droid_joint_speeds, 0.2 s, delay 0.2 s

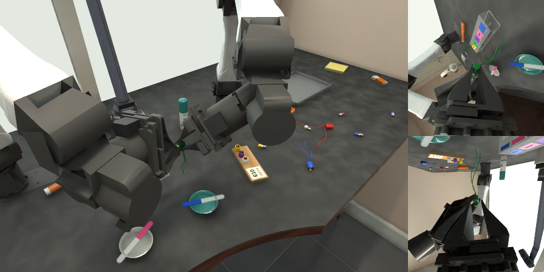R joints 28 15 106 57 13 -97, 287 -3 130, -45 86 -23, -86 -49 -15, 23. L joints 30 18 94 64 35 -28, 275 29 128, -38 -72 -58, 70 19 -69, 13. Camera 623 -146 447, -66 43 -61, 54 84 0

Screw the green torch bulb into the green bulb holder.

[0.00, 0.00, 0.00, -0.01, 0.00, -0.01, 1.00, 0.00, 0.00, 0.00, 0.00, 0.00, 0.00, 0.96]
